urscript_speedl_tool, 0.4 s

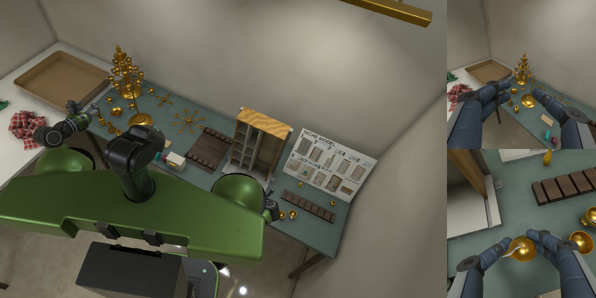R 332 1424 630, 36 84 41, 77 -2 -63, 26, tips 0 -23 145, 12 16 146, -12 24 146. L -513 901 797, -12 35 93, 99 0 13, 34, tips 0 26 145, 12 -25 147, -12 -25 146. Base. Camera 2276, 5 83 56, 100 -6 0

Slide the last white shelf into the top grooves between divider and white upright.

speedl(in_tool([0.026, 0.011, 0.006, 0.12, -0.81, -0.20]), a=5) # right
rq_move(232) # right
set_thumb([0.000, 0.000, 0.000]) # right
set_index([0.000, 0.000, 0.000]) # right
set_middle([0.000, 0.000, 0.000]) # right
speedl(in_tool([0.000, 0.001, 0.000, 0.00, 0.00, 0.00]), a=5) # left
rq_move(187) # left
set_thumb([0.000, 0.000, 0.000]) # left
set_index([0.000, 0.000, 0.000]) # left
set_middle([0.000, 0.000, 0.000]) # left
set_base([0.000, 0.000, 0.000])
